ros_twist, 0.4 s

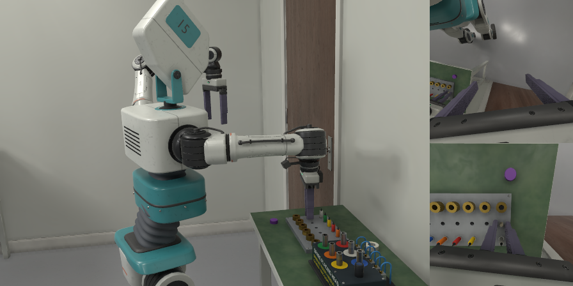R 510 -151 31, 0 0 -100, 50 87 0, 20. L 360 255 343, 0 0 -100, 0 100 0, 128. Base. Camera -417 -1294 652, 43 87 -23, 89 -45 -5

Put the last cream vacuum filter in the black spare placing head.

right_twist: {linear: {x: 0.000, y: 0.000, z: 0.000}, angular: {x: 0.00, y: 0.00, z: 0.00}}
right_gripper: {position: 0.008}
left_twist: {linear: {x: 0.000, y: 0.000, z: 0.000}, angular: {x: 0.00, y: 0.00, z: 0.00}}
left_gripper: {position: 0.128}
cmd_vel: {linear: {x: 0.000, y: 0.000}, angular: {z: 0.000}}
